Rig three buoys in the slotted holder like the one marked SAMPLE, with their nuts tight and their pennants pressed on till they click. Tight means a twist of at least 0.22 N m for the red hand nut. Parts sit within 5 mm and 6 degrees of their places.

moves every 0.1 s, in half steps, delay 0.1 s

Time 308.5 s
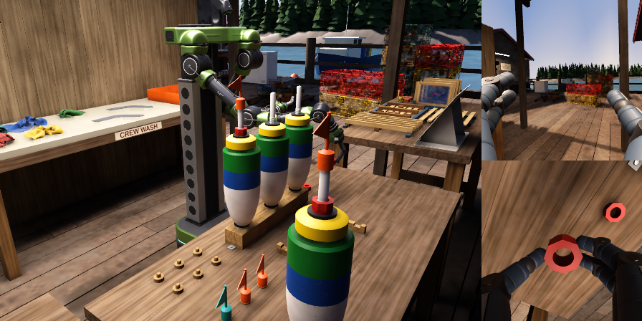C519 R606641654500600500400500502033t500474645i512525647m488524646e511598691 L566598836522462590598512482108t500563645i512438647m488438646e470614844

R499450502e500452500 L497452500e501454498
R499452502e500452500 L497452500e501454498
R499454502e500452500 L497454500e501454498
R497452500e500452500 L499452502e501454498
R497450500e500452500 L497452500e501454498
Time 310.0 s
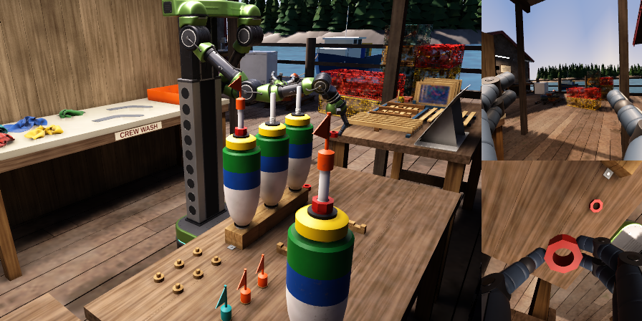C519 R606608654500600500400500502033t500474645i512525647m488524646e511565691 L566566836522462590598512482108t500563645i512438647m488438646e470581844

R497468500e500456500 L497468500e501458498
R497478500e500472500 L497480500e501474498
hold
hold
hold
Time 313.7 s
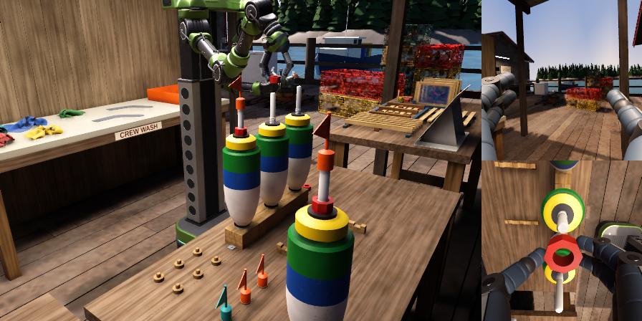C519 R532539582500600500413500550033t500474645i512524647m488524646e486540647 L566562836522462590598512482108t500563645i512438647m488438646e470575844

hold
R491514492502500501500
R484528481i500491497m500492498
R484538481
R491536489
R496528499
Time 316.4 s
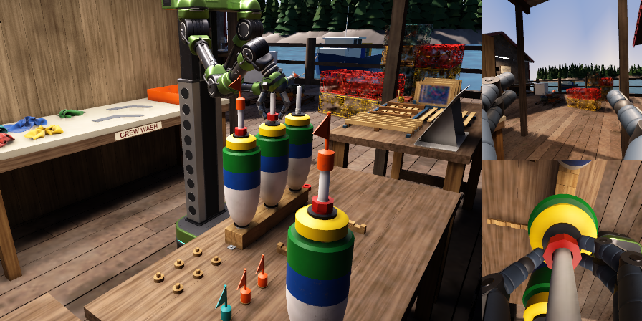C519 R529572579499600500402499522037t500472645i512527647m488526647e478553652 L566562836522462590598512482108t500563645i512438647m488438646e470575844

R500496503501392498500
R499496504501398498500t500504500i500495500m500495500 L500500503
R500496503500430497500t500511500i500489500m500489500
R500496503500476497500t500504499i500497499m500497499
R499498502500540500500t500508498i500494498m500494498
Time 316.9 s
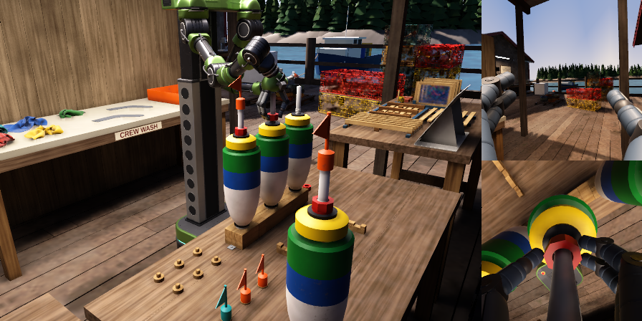C519 R530572579500600500412500452034t500474645i512525647m488524647e480542646 L566562836522462590598512482108t500563645i512438647m488438646e470575843

R499498502500594503500t500512496i500490497m500492497
R500498503500628500500t500513496i500489497m500490497
R500498503498638499500t500513496i500487497m500490498
R500498503498640499500
R500496503498630499500t500510498i500490498m500493499
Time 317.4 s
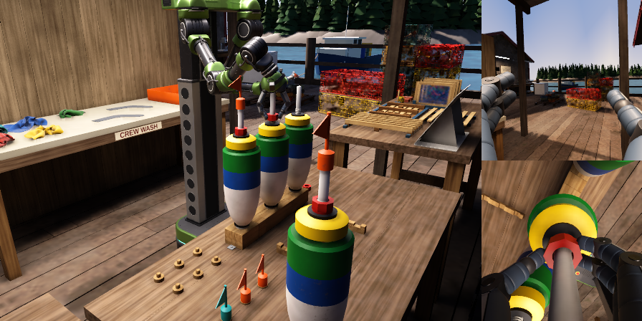C519 R529572579499600501404499528031t500475644i512525646m488523646e479555654 L566562836522462590598512482108t500563645i512438647m488438646e470575843

R502496501498588499500t500503499i500497499m500498499
R500496503498534499500t500499500i500501500m500501500
R499498504499462502500t500498500i500503500m500503500
R499498504499406502500t500497500i500504500m500504500
R497498503500374500500t500497500i500504500m500504500
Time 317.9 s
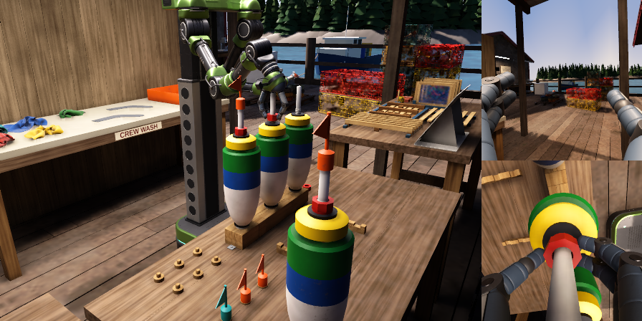C519 R529572579499600500419499558036t500473645i512527646m488525646e479556655 L566562836522462590598512482108t500563645i512438647m488438646e470575843

R499498502501362498500t500497500m500503500
R499496502501360498500
R502496504500368497500t500503500i500496500m500497500
R502496504500412497500t500510500i500489500m500496500
R500496503501466498500t500502500i500499500m500500501
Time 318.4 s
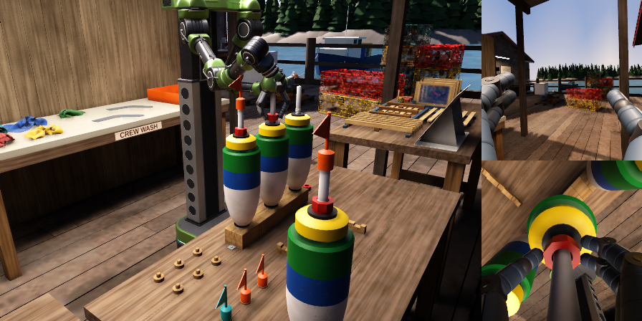C519 R529572579499600500409499460039t500471645i512528647m488527646e480543646 L566562836522462590598512482108t500563645i512438647m488438646e470575843

R497498503500538500500t500503499i500498499m500497499
R497498503500594500500t500507498i500495498m500492498
R499500502500628500500t500513496i500490497m500488497
R500498503500638500500
R500498503498640499500t500514496i500490498m500488497
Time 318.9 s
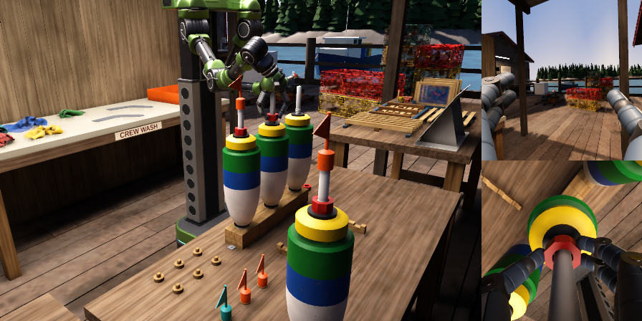C519 R529572579499600501400499507033t500475644i512524646m488525646e478553652 L566562836522462590598512482108t500563645i512438647m488438646e470575843

R500498503498630499500t500510497i500493498m500491498
R502496501498588499500t500503499i500498499m500497499
R500496503498534499500t500499500i500501500m500501500
R500496503499462502500t500498500i500502500m500502500
R499498504499406502500t500497500i500503500m500503500
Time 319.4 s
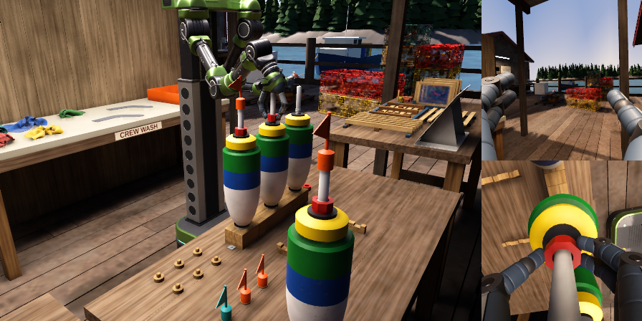C519 R530572579500600501427500568035t500474645i512525646m488527646e480558657 L566562836522462590598512482108t500563645i512438647m488438646e470575843

R499498504500374500500t500496500i500504500m500504500
R499500504501362498500m500503500
R499496502500360497500
R500496503500368497500t500503501i500497501m500496500
R500496503500412497500t500507501i500493501m500492501
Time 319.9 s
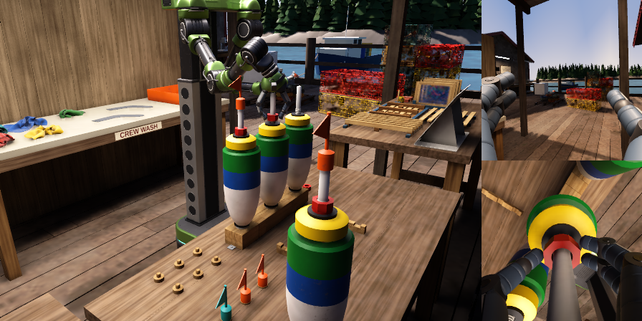C519 R529572579499600500403499477043t500470645i512529646m488530646e479546647 L566562836522462590598512482108t500563645i512438647m488438646e470575843

R502496504501466498500t500503500i500498500m500497500
R500498503500538500500t500508498i500493499m500493499
R499498502500594500500t500513496i500490497m500491497
R499498502500628500500t500513496i500489497m500490497
R499498502500638500500t500514496i500487497m500489497
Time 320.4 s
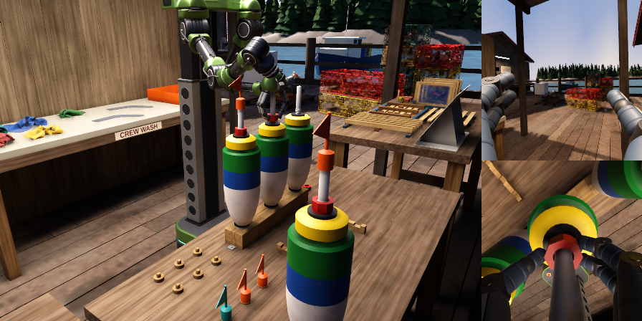C519 R529572579499600500401499485033t500475645i512525646m488524646e478550650 L566562836522462590598512482108t500563645i512438647m488438646e470575843

R500498503498640499500
R500496503498632499500
R502496504497590497500
R500496503498544499500
hold
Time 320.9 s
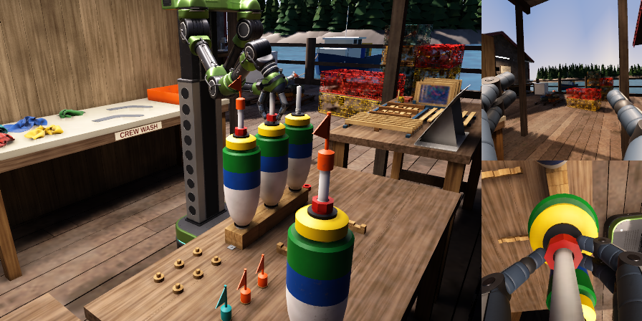C519 R529572579500600500429500570032t500475645i512525647m488524646e480558657 L566562836522462590598512482108t500563645i512438647m488438646e470575843

R499496502
hold
Rt500511497i500491497m500492498
Rt500504499i500497499m500497499
R500496503500490500500t500499500i500501500m500501500
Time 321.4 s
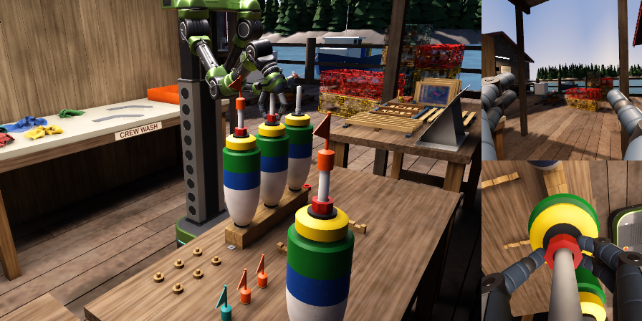C519 R529572579500600500430500572033t500475645i512525646m488524646e480558657 L566562836522462590598512482108t500563645i512438647m488438646e470575843

R499496504500448500500t500498500i500502500m500502500
R499498504500404500500t500497500i500503500m500503500
R497498503500374500500t500496500i500504500m500505500
R499500502500364497500t500495500i500504500m500505500
R499498502500360497500
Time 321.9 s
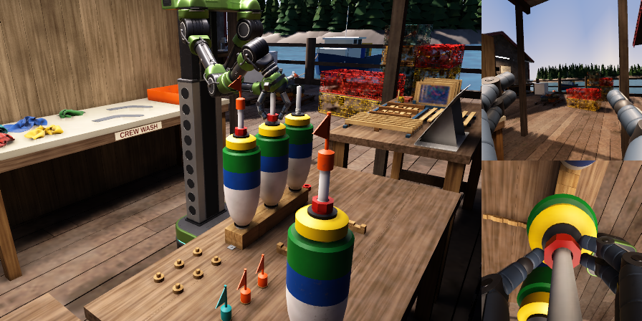C519 R529572579499600500401499510042t500470645i512530647m488529646e478552652 L566562836522462590598512482108t500563645i512438647m488438646e470575843

R500496503500368497500t500504500i500495500m500496500
R502494504500410497500i500495500m500496500
R502496504501466498500t500504499i500496499
R499498504500538500500t500502500i500497500m500498500
R497498503500594500500t500504500i500495500m500496500
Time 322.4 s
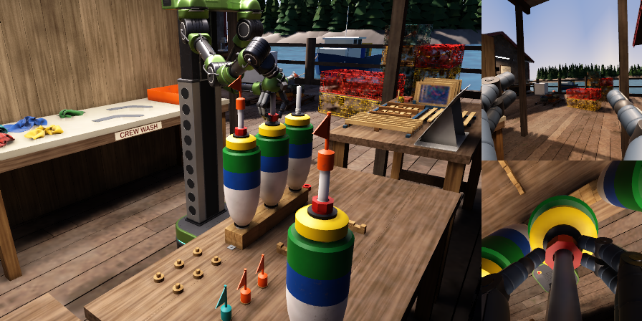C519 R530572579500600500409500459036t500473645i512526646m488527646e479544646 L566562836522462590598512482108t500563645i512438647m488438646e470575843

R499498502500628500500t500503501m500500501
R500498503500638500500t500501500i500499500m500499500
R500500503500640500500t500506498i500496498m500494498
R500500503498632499500t500507498i500495498
R502498501497590500500t500502500i500498500m500498500
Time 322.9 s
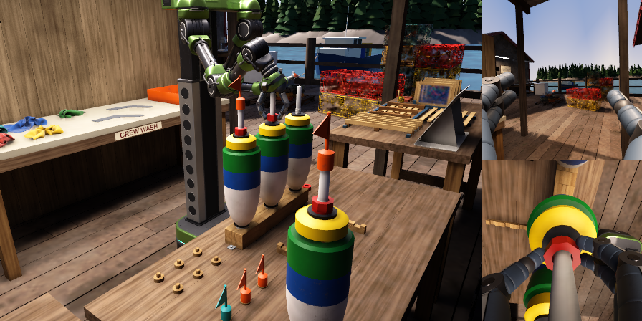C519 R529572579500600501418499557034t500474645i512524646m488526646e479557656 L566562836522462590598512482108t500563645i512438647m488438646e470575843

R502498501497534500500t500499501i500501501m500502501
R500498503499462502500t500497501i500503501m500504501
R497498503500406500500t500496500i500504500m500504500
R497498503500374500500t500495500i500505500m500505500
R500498503500362497500i500505500m500503500
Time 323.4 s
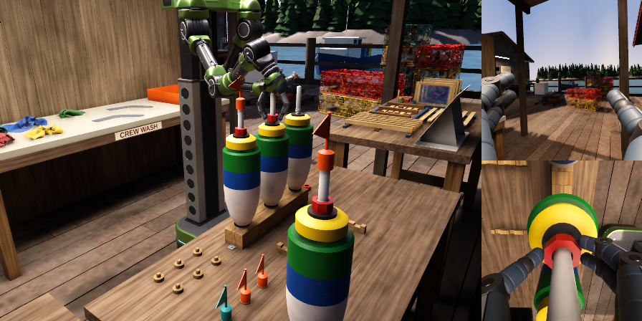C519 R529573579499600500405499531042t500470646i512528647m488530647e479555654 L566562836522462590598512482108t500563645i512438647m488438646e470575843

R500496503500360497500
R500496503500368497500t500505500i500494500m500494500
R500496503500410497500t500512499i500488499m500487499
R500496503501466498500t500505499i500495499m500496499
R500498503500538500500t500501500i500497500m500497500
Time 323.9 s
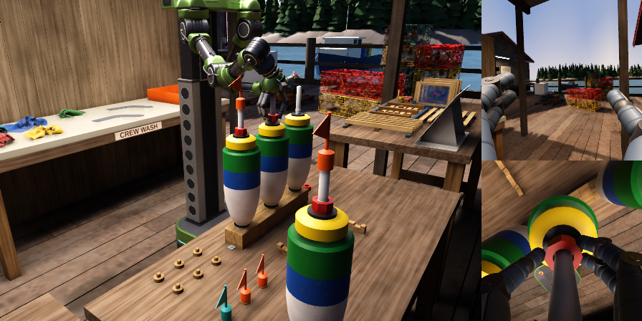C519 R530572579500600500412500452035t500474646i512525647m488525647e480542646 L566562836522462590598512482108t500563645i512438647m488438646e470575843

R499498502499594502500t500505499i500496499m500496499
R497498503500628500500t500512497i500491498m500491498
R499498504500638500500t500517494i500488496m500487496
R500498503498640499500m500486496
R502496501498632499500t500511496i500492497m500490497
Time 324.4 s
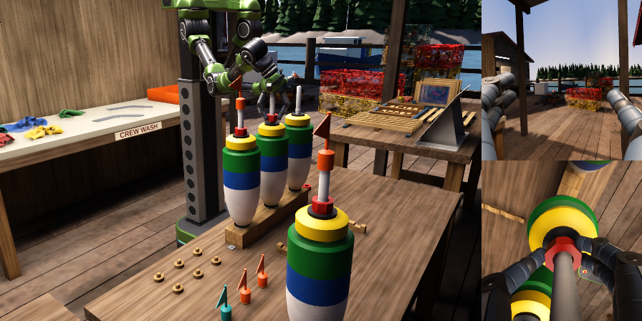C519 R529573579499600501408499539031t500476645i512522646m488525647e479555654 L566562836522462590598512482108t500563645i512438647m488438646e470575843

R502496501498590499500t500503499i500498499m500496499
R500496503497534500500t500499500i500501500m500501500
R499496504497462500500t500497500i500503500m500502500
R499496504500406500500t500496500i500504500m500504500
R497496503500372500500t500496500i500505500m500505500
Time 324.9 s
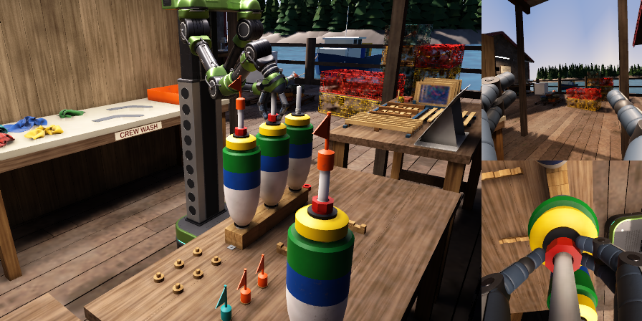C519 R529573579499600500414499550037t500472645i512525646m488527647e479557656 L566562836522462590598512482108t500563645i512438647m488438646e470575843

R500498503500362500500t500495501i500506501
R500498503500360497500
R502496504500370497500t500504500i500496500m500495499
R500496503500412497500t500511500i500493500m500488500
R500496503501466498500t500502499i500498499m500498499
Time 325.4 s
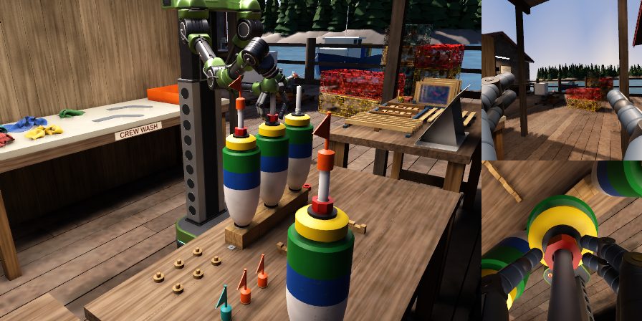C519 R530573579500600499411500455037t500473646i512527647m488527647e479544646 L566562836522462590598512482108t500563645i512438647m488438646e470575843

R499498502500538500500t500506498i500494499m500495499
R499498502500594500500t500510496i500490497m500493497
R499498502500628500500t500515495i500488497m500489497
R500498503500638500500
R500498503498638499500i500488497
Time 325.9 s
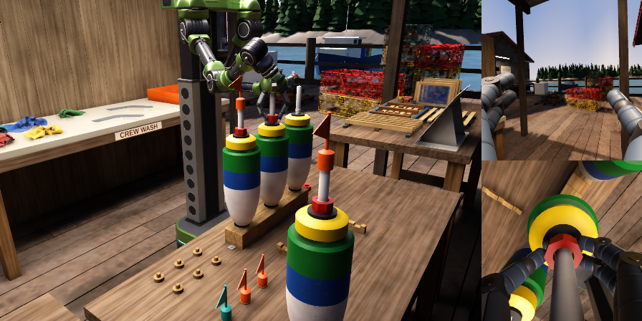C519 R529573579499600501402499518032t500475644i512525646m488524646e478553652 L566562836522462590598512482108t500563645i512438647m488438646e470575843

R500498503498630499500
R500496503498590499500
R500496503498546499500
hold
hold
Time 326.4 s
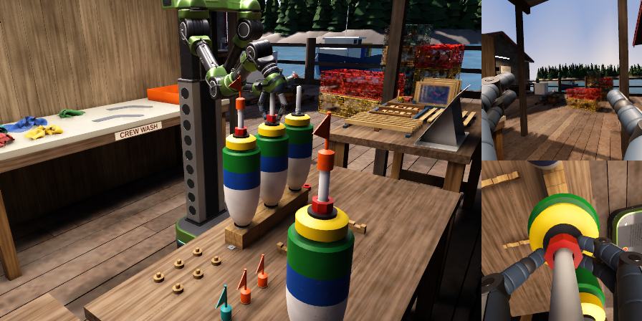C519 R529573579500600500431500572032t500475644i512525646m488524646e480558658 L566562836522462590598512482108t500563645i512438647m488438646e470575843

R499496502
Rt500510498i500491498m500493499
R500496503500498500500t500503499i500497499m500498499
R500496503500488500500t500499500i500501500m500501500
R499498504500448500500t500498500i500502500m500502500
R499498504500404500500t500497500i500503500m500503500
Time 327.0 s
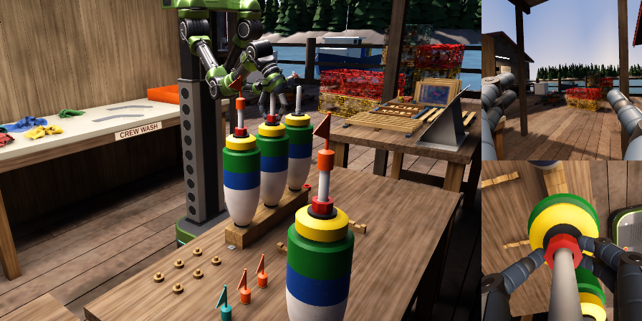C519 R530573579500600501427499568035t500474645i512526646m488525646e480558657 L566562836522462590598512482108t500563645i512438647m488438646e470575843

R497498503500374500500t500497500i500503500m500504500
R499498502500364497500t500497500i500503500
R499498502500362497500
R500496503500368497500t500503501i500496500m500497501
R502496504500410497500t500507501i500493500m500494501
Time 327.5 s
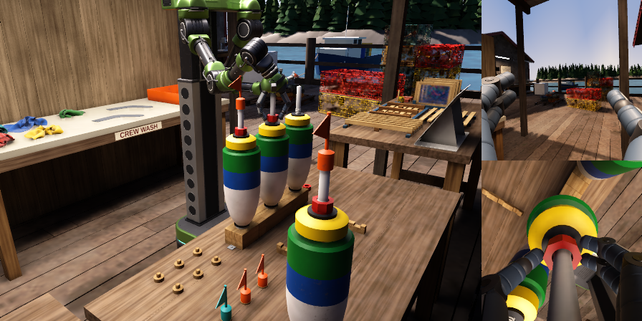C519 R529573579499600500403499478042t500470645i512530646m488529646e479546648 L566562836522462590598512482108t500563645i512438647m488438646e470575843

R502496504501466498500t500503500i500497500m500498500
R499498504500538500500t500502500i500498500m500498500
R499498502500594500500t500503499i500498499m500497499
R497498503500628500500t500509497i500493498m500492498
R500498503500638500500t500515496i500489497m500488497
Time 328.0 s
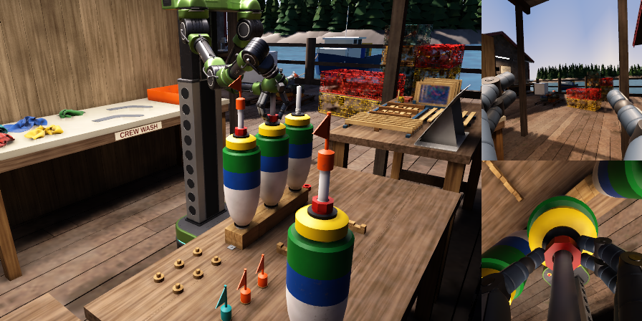C519 R529573579499600500401500485035t500474645i512526646m488526647e478550650 L566562836522462590598512482108t500563645i512438647m488438646e470575843

R500498503498640499500t500516495i500488497m500488497
R502498501498630499500t500511497i500491498m500492498
R500496503498588499500t500503499i500497499m500497499
R500496503497534500500t500498500i500501500m500501500
R500496503499462502500t500497500i500502500m500503500
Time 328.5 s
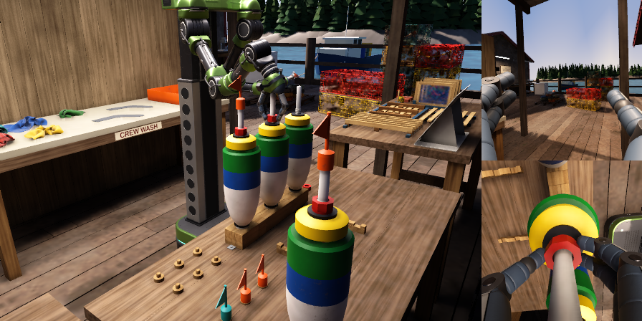C519 R529573579500600501428500569034t500475645i512526646m488525646e480558657 L566562836522462590598512482108t500563645i512438647m488438646e470575843

R500498503500406500500t500496500i500503500m500504500
R497498503500374500500t500496500i500504500m500504500
R497498503501364498500m500503500
R499496502500360497500t500498500m500502500
R500496503500368497500t500503500i500496500m500496500
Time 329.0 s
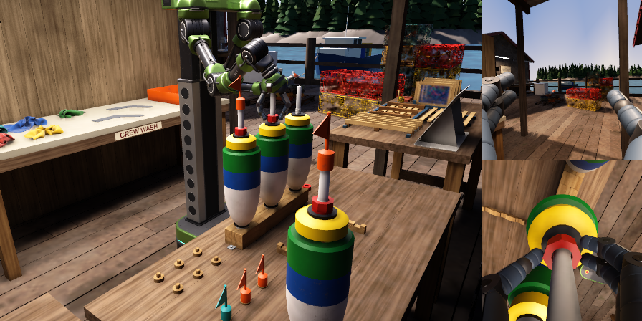C519 R529573579499600500400499499043t500470645i512530646m488530646e479549650 L566562836522462590598512482108t500563645i512438647m488438646e470575843

R502496504500410497500t500508500i500492500m500493500
R502496504501466498500t500504500i500497500m500497500
R500498503500538500500t500499500i500498500m500498500
R499498502500594500500t500502500i500498500m500498500
R497498503500628500500t500509498i500493499m500493499
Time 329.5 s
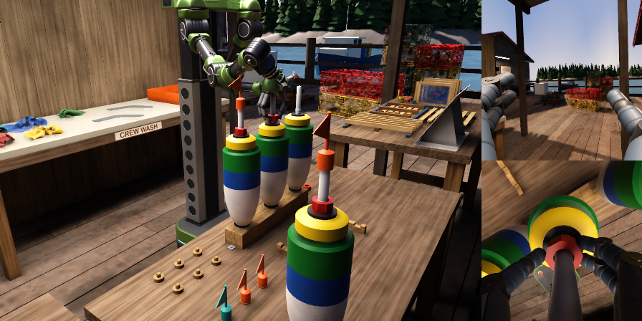C519 R530573579500600500406500466037t500472645i512526647m488526647e479547648 L566562836522462590598512482108t500563645i512438647m488438646e470575843

R500498503500638500500t500515496i500489497m500489497
R500498503498640499500t500515496i500489497m500488497
R502498501498632499500t500510497i500492498m500491498
R500496503498590499500t500503499i500498499m500497499
R500496503497534500500t500498500i500501500m500501500
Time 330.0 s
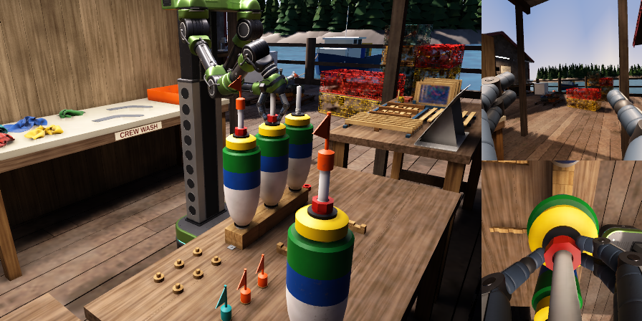C519 R529573579500600501423500564033t500475645i512524646m488526647e480558657 L566562836522462590598512482108t500563645i512438647m488438646e470575843

R500496503499462502500t500497500i500503500m500503500
R500498503499406502500t500496500i500504500m500504500
R497498503500372500500t500496500i500505500m500504500
R497498503500362497500t500496500
R499496502500360497500t500498500i500503500m500502500
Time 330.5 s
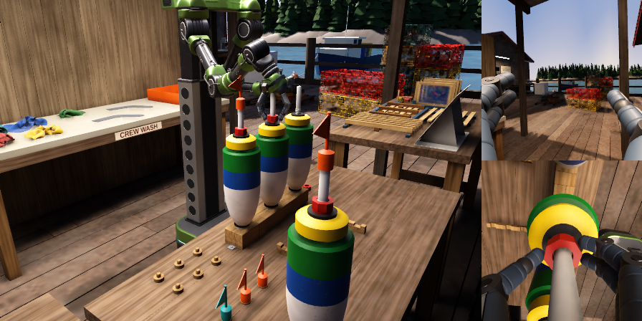C519 R529573579499600500402499520042t500470645i512529646m488530647e478553652 L566562836522462590598512482108t500563645i512438647m488438646e470575843

R500496503501368498500t500504500i500496500m500495500
R502496504501410498500t500508500i500492500m500492500
R502496504501466498500t500504500i500497500m500496500
R500498503500540500500i500498500m500497500
R499498502500596500500t500503499i500497499m500497499
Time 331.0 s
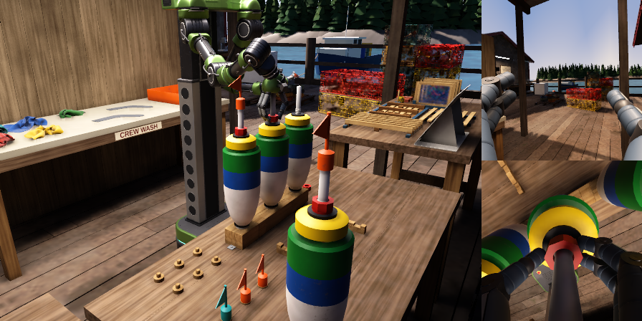C519 R530573579500600500411500454036t500473645i512526647m488526647e479544646 L566562836522462590598512482108t500563645i512438647m488438646e470575843

R497498503500628500500t500509498i500493498m500492498
R499498502498636499500t500515496i500489497m500488497
R500498503498638499500t500515496m500487497
R500498503498632499500i500490498
R500498503498592499500m500486496
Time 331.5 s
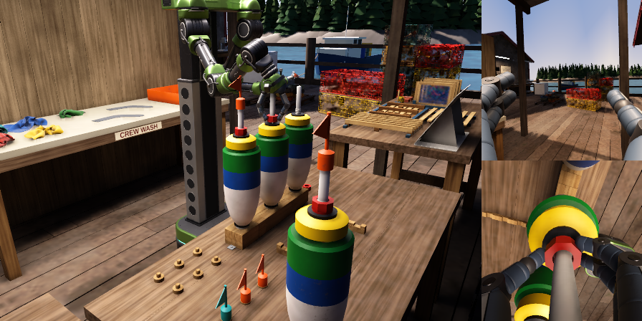C519 R529573579500600501412499548032t500476645i512523646m488525647e479557656 L566562836522462590598512482108t500563645i512438647m488438646e470575843

hold
R500496503t500511497i500492498m500488497
R500496503499502502500t500509497i500494498m500490497
hold
hold
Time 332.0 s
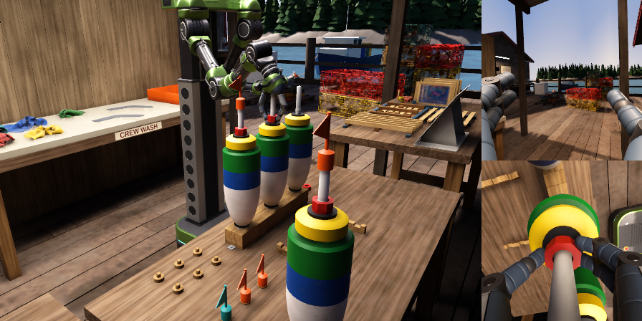C519 R529573579500600500430500572032t500475645i512523646m488525647e480559658 L566562836522462590598512482108t500563645i512438647m488438646e470575843

Ri500494499
Rt500507498i500495499m500493498
R499496502500498500500t500503500i500498500m500498500
R499496502500490500500t500499500i500501500m500501500
R497498503500450500500t500498500i500502500m500502500
R499498504500404500500t500497500i500503500m500503500
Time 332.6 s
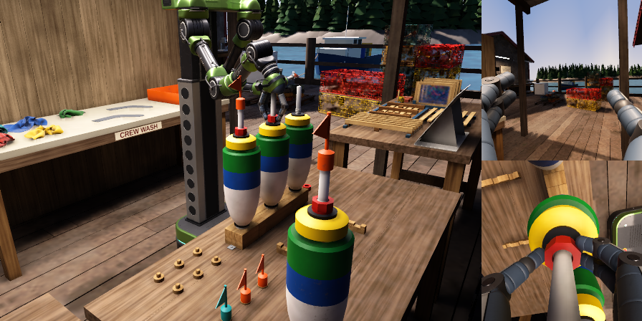C519 R529573579499600500423499564035t500473645i512525646m488526647e480558657 L566562836522462590598512482108t500563645i512438647m488438646e470575843

R499498504500372500500t500496500i500504500m500504500
R500498503501362498500t500495500i500505500m500504500
R499498502500362497500i500504500
R500496503501370496500t500504500i500496500m500495500
R500496503500412497500t500511500i500491500m500489500
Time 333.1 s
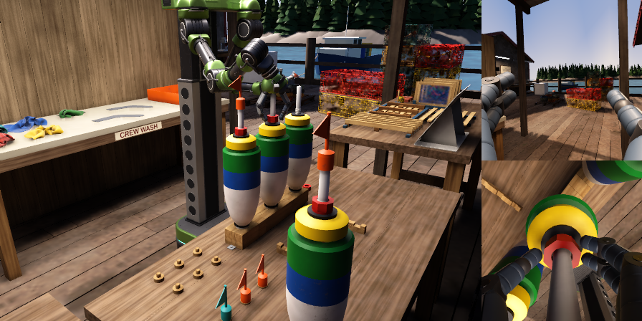C519 R529573579499600500405499468044t500469645i512529646m488530647e479546648 L566562836522462590598512482108t500563645i512438647m488438646e470575843

R500496503501466498500t500502500i500498500m500498500
R499498504500538500500t500507499i500494499m500494499
R500498503500594500500t500511496i500490497m500492497
R500498503500626500500t500515495i500488496m500489496
R500498503500638500500
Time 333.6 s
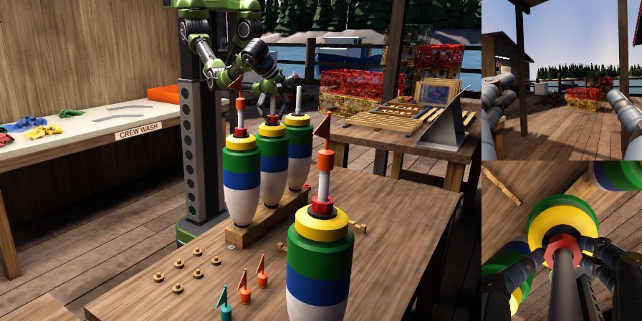C519 R529573579499600501400499496032t500475645i512525646m488523646e478551650 L566562836522462590598512482108t500563645i512438647m488438646e470575843

R499498502498640499500t500514496i500487497m500489497
R500496503498632499500t500510497i500490498m500492498
R500496503498588499500t500503499i500497499m500497499
R502496501498534499500t500499500i500501500m500501500
R500496503499462502500t500498500i500502500m500502500
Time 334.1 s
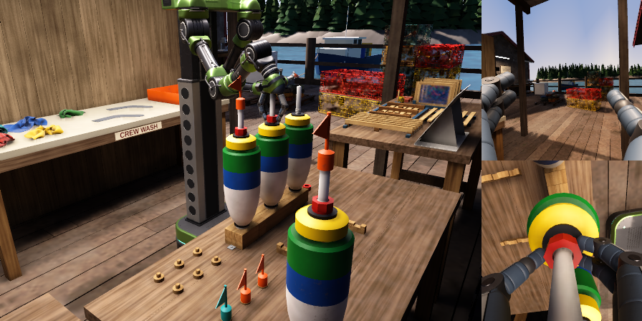C519 R530573579500600501428500570034t500474645i512525646m488524646e480558658 L566562836522462590598512482108t500563645i512438647m488438646e470575843

R497498503499406502500t500497500i500503500m500503500
R497498503500372500500t500496500i500504500m500504500
R500498503501362498500
R500496503501360498500m500504500
R502496504500368497500t500503500i500496500m500496500
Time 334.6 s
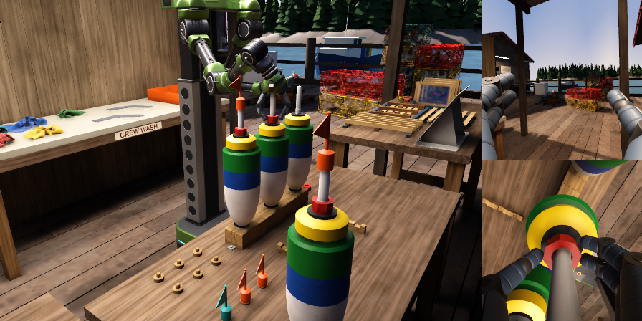C519 R529573579499600500401499488042t500470645i512530646m488528646e479549650 L566562836522462590598512482108t500563645i512438647m488438646e470575843

R500496503500412497500t500510500i500489500m500494500
R500496503500466497500t500501500i500499500m500499500
R497498503500538500500t500503499i500498499m500497499
R499498502500594500500t500508497i500495498m500493498
R500500503500628500500t500513496i500491497m500490497
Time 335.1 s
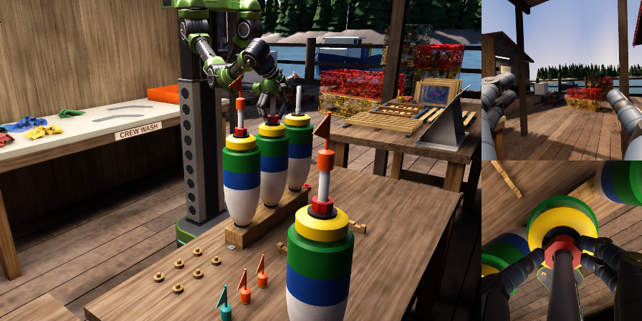C519 R529573579499600500403499475035t500474644i512525646m488526646e479547648 L566562836522462590598512482108t500563645i512438647m488438646e470575843

R500498503500638500500
R500498503498640499500t500511497i500491498m500490498
R500498503498630499500t500509498i500493499m500492499
R500496503498588499500t500503500i500498500m500497500
R500496503498534499500t500499500i500501500m500501500
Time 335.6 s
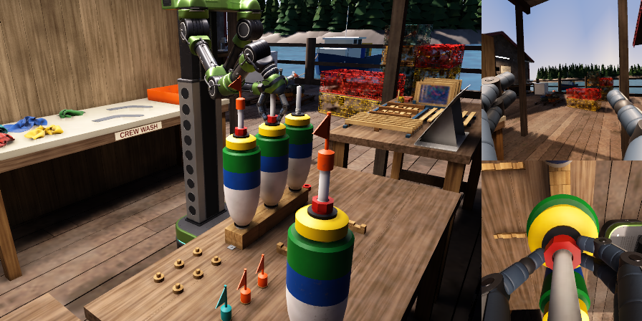C519 R529573579500600501426499567034t500475644i512525646m488525646e480558657 L566562836522462590598512482108t500563645i512438647m488438646e470575843

R500498503500462500500t500498500i500502500m500502500
R500498503500406500500t500497500i500504500m500504500
R499498502500374500500
R500498503498364499500t500498500
R497498503500362497500
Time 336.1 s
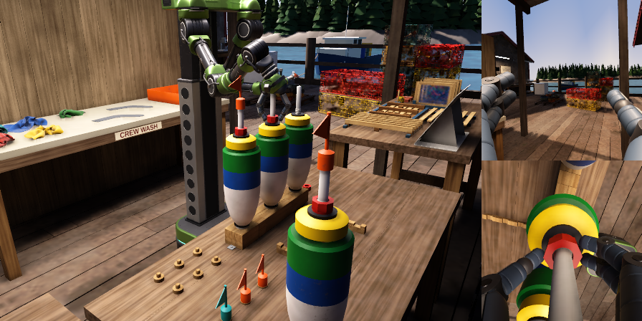C519 R529574579499600500401499510041t500471645i512529646m488529646e478553652 L566562836522462590598512482108t500563645i512438647m488438646e470575843

R499496504500368497500t500503501i500496500m500496500
R500496503500410497500t500506501i500493500m500493500
R502496504501466498500t500503500i500497500m500497500
R500498503500538500500t500508498i500493499m500493499
R499498502500594500500t500513495i500490497m500490497
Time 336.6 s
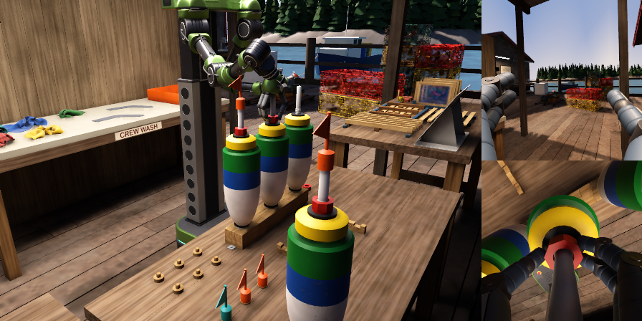C519 R530574579500600500409500459035t500474645i512526646m488526647e479544647 L566562836522462590598512482108t500563645i512438647m488438646e470575843

R499498502500628500500t500514495i500489497m500489497
R499498502500638500500t500515496i500488497m500489497
R500498503498640499500t500514496m500489497
R500496503498630499500
R502496504498590499500
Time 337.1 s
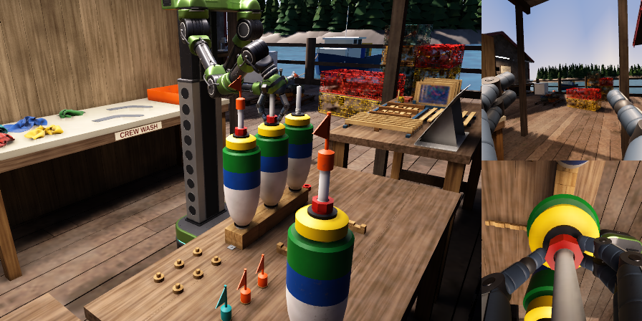C519 R529574579500600501418499557032t500476645i512525646m488525646e479558656 L566562836522462590598512482108t500563645i512438647m488438646e470575843

R500496503498544499500
hold
hold
hold
hold
